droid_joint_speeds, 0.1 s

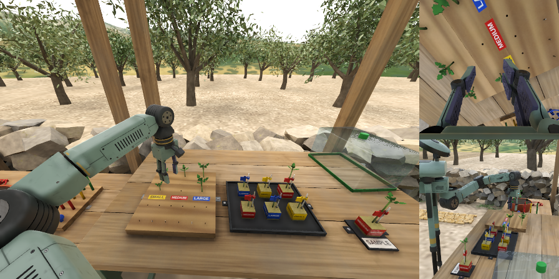R joints -47 106 75 97 71 103 89, 714 -38 91, -1 0 -100, -59 81 0, 47. Torso joints 607. Base. Camera 241 -32 478, 83 -32 -46, -35 -94 0

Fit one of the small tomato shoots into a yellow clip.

[-0.15, -0.08, 0.05, -0.14, 0.12, 0.01, 0.32, 0.61, -0.001, 0.000, 0.000, 0.00]
